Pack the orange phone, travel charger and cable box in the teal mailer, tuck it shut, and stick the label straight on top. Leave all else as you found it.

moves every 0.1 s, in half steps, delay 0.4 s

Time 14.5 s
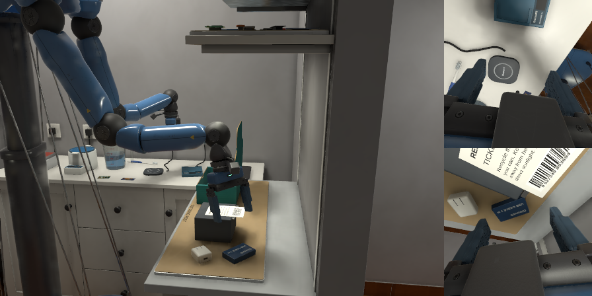C514 R509616495521595479582495557093e418555526 L437614719500600500505500400094e383565661

hold
hold
hold
hold
R505524495
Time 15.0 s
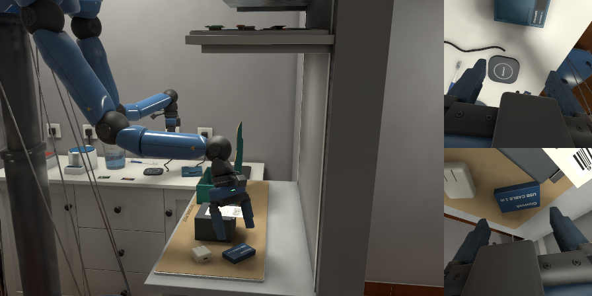C514 R509620488522594474577500564093e420554524 L437614719500600500505500400094e383565661

R509546491
R510554486
R512552486
R509538491
R505520495
R502508498
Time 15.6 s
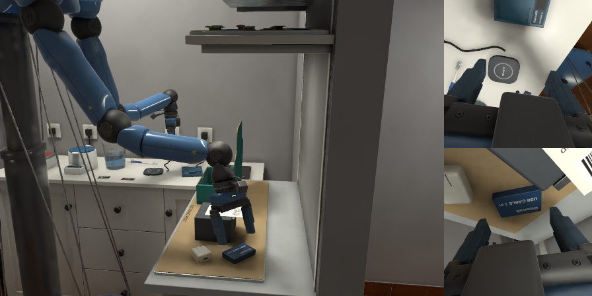C514 R511627487522594474577500564093e424551522 L437614719500600500505500400094e383565661

hold
hold
R498500500500500500497
hold
hold
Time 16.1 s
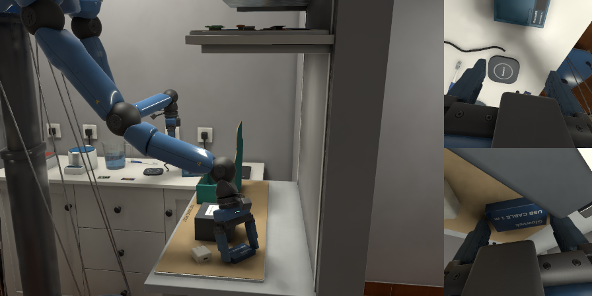C514 R513634485522594474577500564093e429547520 L437614719500600500505500400094e383565661

R500500500500500500497
hold
R500498500500500500497
hold
R500500500500500500497
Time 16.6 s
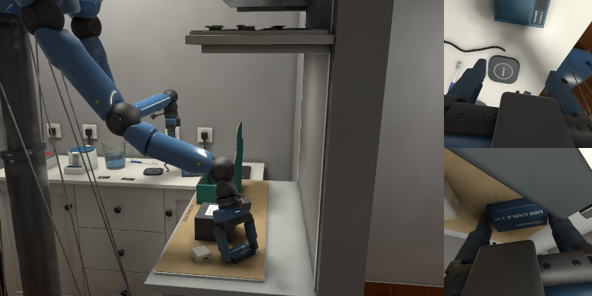C514 R512635485522594474577500564087e429547520 L437614719500600500505500400094e383565661

hold
R500500500500500500497
hold
R498498500500500498497
hold
